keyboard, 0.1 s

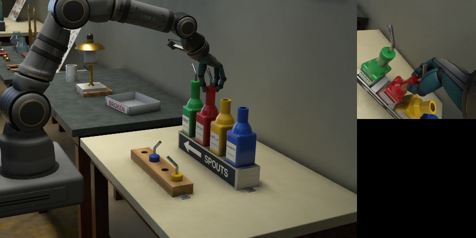R 100 348 1486, 0 100 0, 86 0 51, 23, tips 13 21 104, 19 55 105, 3 58 106. Base. Camera 576, 1 29 96, 100 -2 0

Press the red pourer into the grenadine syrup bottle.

> x13 thumb 0 -7 1 index 0 4 1 middle 0 3 1
